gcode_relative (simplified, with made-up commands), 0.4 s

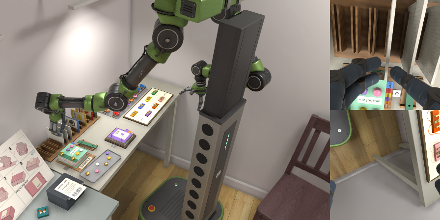R 190 -220 129, 41 0 -91, 91 0 41, 126, tips 0 -75 146, 12 74 147, -12 74 147. L 530 476 107, -1 3 -100, 23 -97 -3, 12, tips 0 15 146, 12 -13 147, -12 -14 147. Base. Camera -586 1140 1179, 47 -66 -59, -78 -62 8

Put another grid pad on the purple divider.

T2 G91 G1 X0.8 Y0.5 Z-3.1 A0.0 B0.0 C0.0 S11.7
